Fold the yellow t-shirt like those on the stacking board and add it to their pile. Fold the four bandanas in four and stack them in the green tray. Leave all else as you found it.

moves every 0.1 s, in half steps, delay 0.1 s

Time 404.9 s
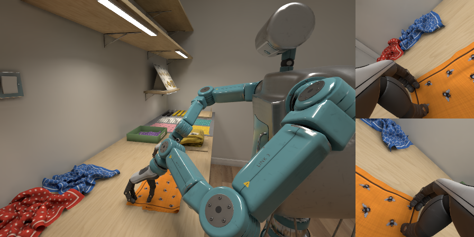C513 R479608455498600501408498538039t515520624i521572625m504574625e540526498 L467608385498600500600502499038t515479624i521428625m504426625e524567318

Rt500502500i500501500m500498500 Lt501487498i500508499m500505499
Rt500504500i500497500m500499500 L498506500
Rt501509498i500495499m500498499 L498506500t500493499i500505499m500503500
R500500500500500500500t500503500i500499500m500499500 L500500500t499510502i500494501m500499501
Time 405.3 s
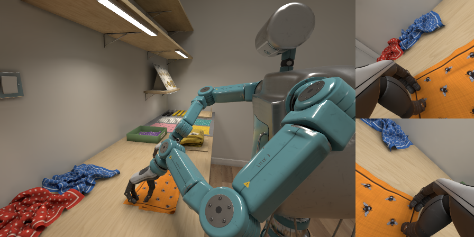C513 R479608455498600501408498538035t515521624i521571625m504572625e540525498 L467608385497600500600503499021t516468622i521435624m504430624e524567318

Rt501506499i500497500m500497500 L500500500t499514503
R498500500t500508498i500495499m500496499 Lt499516503
Rt501510498i500493499m500495499 Lt499512502
Rt500509498i500494498m500496499
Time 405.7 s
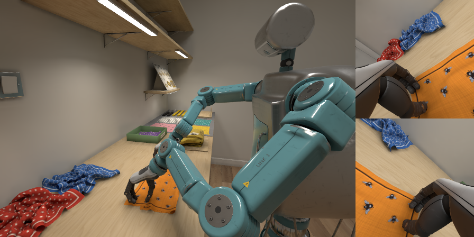C513 R479608455498600501408498538024t516529623i521566625m504569625e540525498 L466608385497600500600503499031t515476624i521430625m504429625e524567318

Rt499492502i500505501m500502501
Rt499488502i500509501m500505501 Lt500504500
Lt500502500
R500496500t500503501i500497501m500496501 L502502500t501493499i500504500m500505500
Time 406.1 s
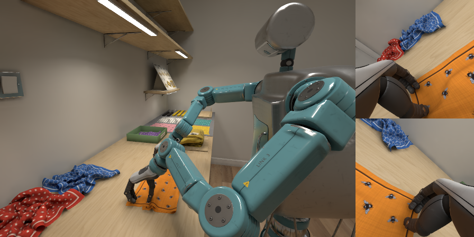C513 R479608455498600501408498538024t515528624i521567625m504568625e540526498 L466608385497600500600503499037t514481625i521430625m504429625e524567318

R500490500500498500500t500505500i500497500m500496500 L504496501
R500480500500496500500i500496500m500495500 L504484499500502500500t501493499i500504500m500505500
R502468500500494500500t500505500i500495500m500495500 L505470497t500495500i500504500m500505500
R504458501500494500500t500503500m500495500 L507456497500502500500t500496500i500504500m500505500
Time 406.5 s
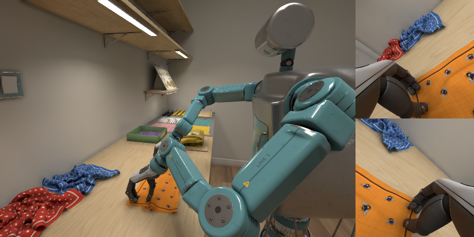C513 R479606455498600501407498537022t515530624i521566625m504566625e540524499 L467606385498600500600502498027t515475624i521433625m504434625e524567318

R504450499500492502500t500503500i500495500m500495500 L507448497500502502500t500496500i500504500m500505500
R507446497501490502500t500504500i500494500m500495500e509462514 L505446497500504502500t500496500i500505500m500506500
R507442497502492500500i500495500m500495500 L502444499502504500500t500496500i500505500m500505500
R509442498501498502500t500504500i500495500m500495500 L502444499501506502500t500496500i500505500m500506500
